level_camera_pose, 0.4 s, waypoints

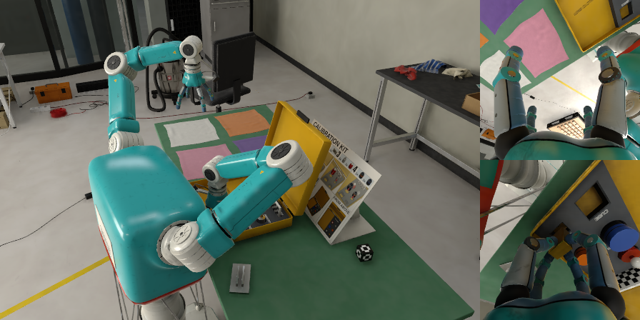R -79 864 917, 0 100 0, 93 0 36, 15, tips 0 -14 123, 20 0 123, 0 14 123, -20 0 123. L -177 595 1288, 0 100 0, 52 0 -86, 126, tips 0 73 123, 73 0 123, 0 -73 123, -73 0 123. Base. Camera 952, 0 56 83, 100 1 0
R480716479500600500593500536015t500500500i500500500m500500500r500500500 L456649572500600500552500414126t500500500i500500500m500500500r500500500 B500500500

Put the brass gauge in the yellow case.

R480718479500600500593500536000t500513493i484497492m500485491r517497492
